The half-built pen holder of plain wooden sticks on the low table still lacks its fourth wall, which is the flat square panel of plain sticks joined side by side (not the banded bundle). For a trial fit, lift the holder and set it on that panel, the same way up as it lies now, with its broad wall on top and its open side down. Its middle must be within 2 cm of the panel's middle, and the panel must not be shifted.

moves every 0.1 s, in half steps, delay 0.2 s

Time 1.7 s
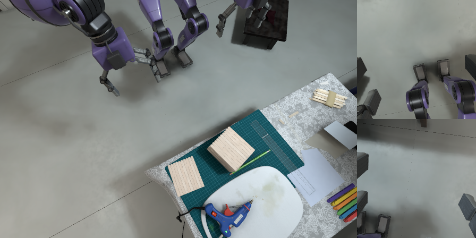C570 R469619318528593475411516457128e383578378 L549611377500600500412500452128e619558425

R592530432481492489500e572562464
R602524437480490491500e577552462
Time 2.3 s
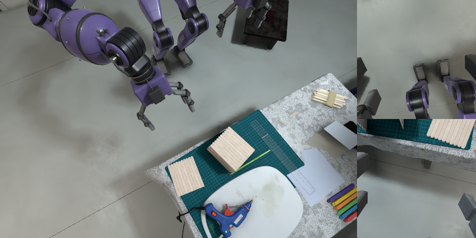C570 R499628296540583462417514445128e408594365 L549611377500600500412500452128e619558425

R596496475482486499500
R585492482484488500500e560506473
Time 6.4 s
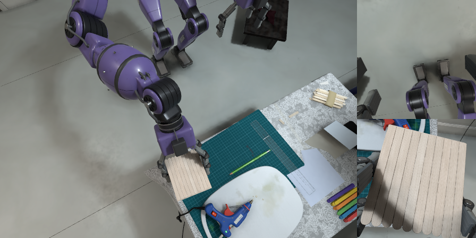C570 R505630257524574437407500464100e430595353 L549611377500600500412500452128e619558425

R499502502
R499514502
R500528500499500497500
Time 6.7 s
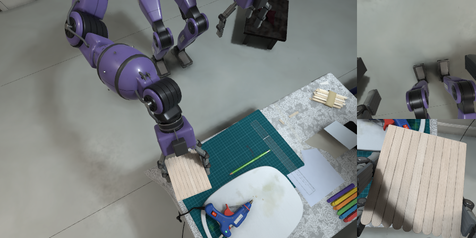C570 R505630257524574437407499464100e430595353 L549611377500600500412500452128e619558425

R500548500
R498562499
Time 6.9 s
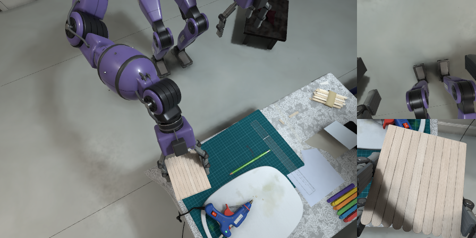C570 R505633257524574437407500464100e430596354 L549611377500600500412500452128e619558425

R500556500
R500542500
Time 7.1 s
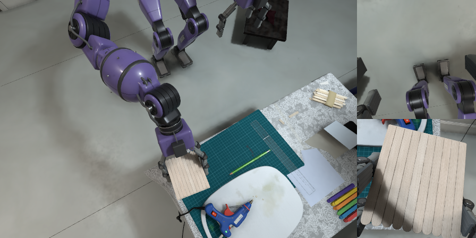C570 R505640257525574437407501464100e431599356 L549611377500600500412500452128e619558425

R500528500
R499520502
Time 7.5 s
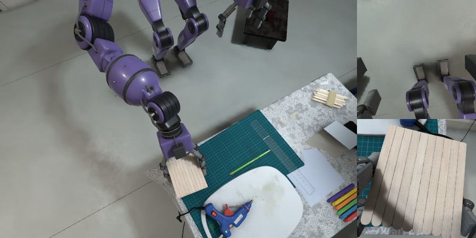C570 R505647257525574437407500464100e432601357 L549611377500600500412500452128e619558425

hold
hold
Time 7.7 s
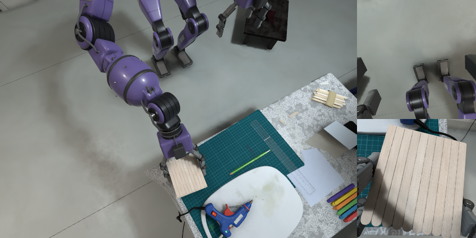C570 R505648257525574437407500464100e433601357 L549611377500600500412500452128e619558425

R500502500500500500518
hold
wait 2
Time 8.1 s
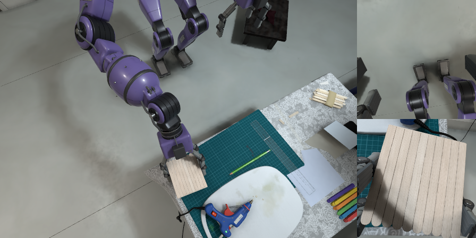C570 R505648257525574437407500464100e433601357 L549611377500600500412500452128e619558425

hold
hold
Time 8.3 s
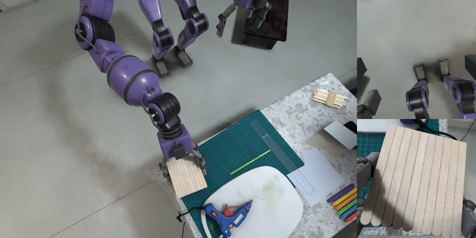C570 R505648257525574437407500464115e433601358 L549611377500600500412500452128e619558425

R498490504500500500510
R497476510
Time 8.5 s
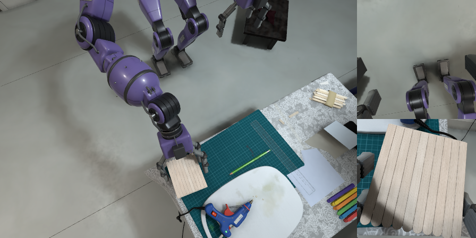C570 R505648257525574437407500464118e433601358 L549611377500600500412500452128e619558425

R492454519
R489438528
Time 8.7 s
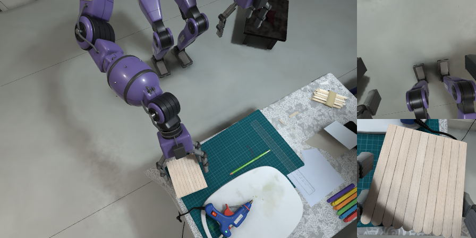C570 R505646257525574437407500464128e431601358 L549611377500600500412500452128e619558425

R486428534e458476498
R486426538
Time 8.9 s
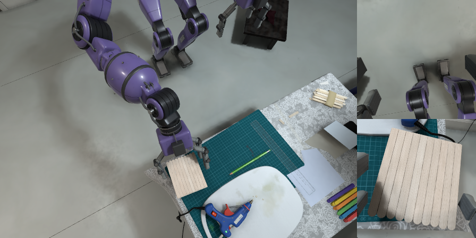C570 R504641260525574437407500464128e428600358 L549611377500600500412500452128e619558425

R482428541
R482432545
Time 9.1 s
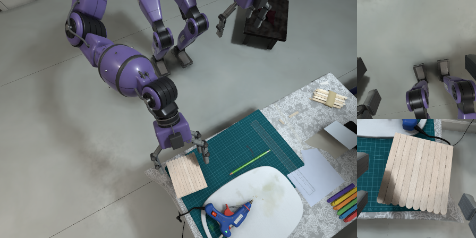C570 R503633264525573437407500464128e423597358 L549611377500600500412500452128e619558425

R484440542
R488456534
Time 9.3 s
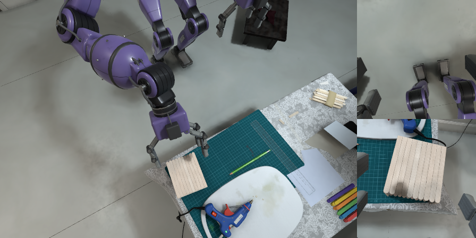C570 R501625269525573437407500464128e419595358 L549611377500600500412500452128e619558425

R492474523
hold
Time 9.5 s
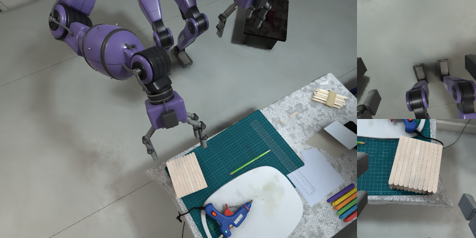C570 R499619273525573437407500464128e416593359 L549611377500600500412500452128e619558425

hold
R500500500
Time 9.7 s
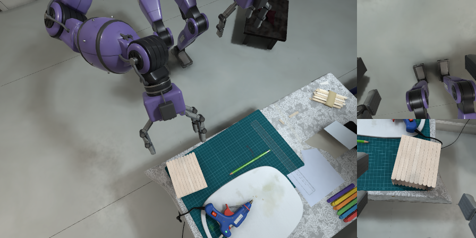C570 R498617275525574437407500464128e415593359 L549611377500600500412500452128e619558425

hold
hold
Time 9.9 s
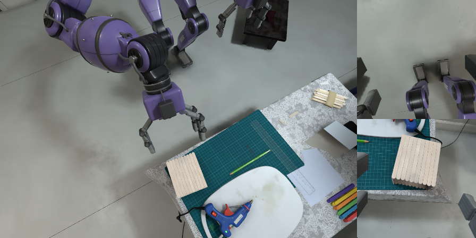C570 R499617275525574437407500464128e415593359 L549611377500600500412500452128e619558425

hold
hold
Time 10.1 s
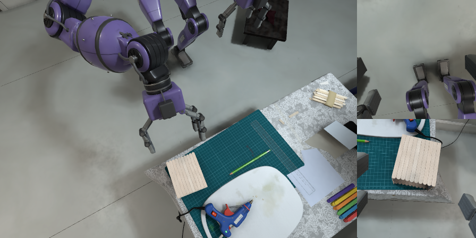C570 R498617275525574437407500464128e415593359 L549611377500600500412500452128e619558425

hold
hold
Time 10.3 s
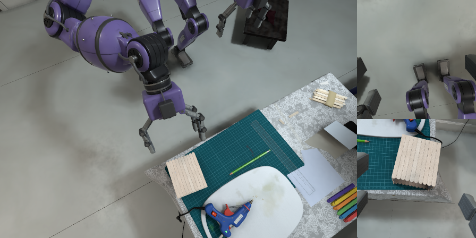C570 R498617275525574437407500464128e415593359 L549611377500600500412500452128e619558425

hold
hold
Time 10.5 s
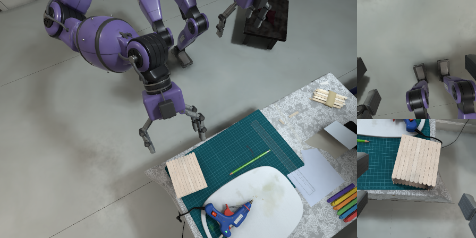C570 R498617275525574437407500464128e415593359 L549611377500600500412500452128e619558425

done
